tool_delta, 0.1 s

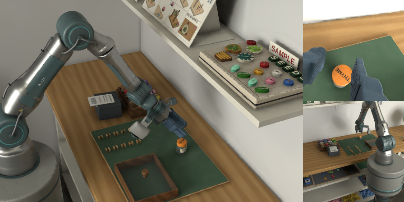R 132 1086 1392, 69 71 -11, -17 1 -99, 45. Base. Camera 1201, 0 56 83, 100 -1 0

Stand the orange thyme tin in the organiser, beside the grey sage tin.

R505510507500501500499 B500500500
